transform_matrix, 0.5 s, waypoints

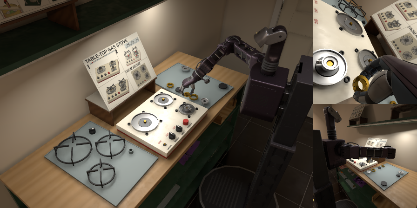R 445 -77 908, 1 -1 -100, 85 52 1, 31, tips 13 17 104, 20 61 105, 5 61 106, -8 35 47, -19 35 43. Base. Camera 34 1134 1873, 35 -69 -64, -89 -45 0
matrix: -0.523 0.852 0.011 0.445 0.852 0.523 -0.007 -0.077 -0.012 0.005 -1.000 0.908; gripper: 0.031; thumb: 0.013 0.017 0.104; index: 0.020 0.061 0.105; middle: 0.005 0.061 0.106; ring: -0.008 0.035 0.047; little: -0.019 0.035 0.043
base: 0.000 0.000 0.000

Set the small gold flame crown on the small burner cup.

matrix: -0.631 0.776 0.005 0.414 0.776 0.631 0.001 -0.002 -0.003 0.005 -1.000 0.906; gripper: 0.016; thumb: 0.013 0.032 0.101; index: 0.019 0.055 0.104; middle: 0.005 0.053 0.103; ring: -0.009 0.036 0.046
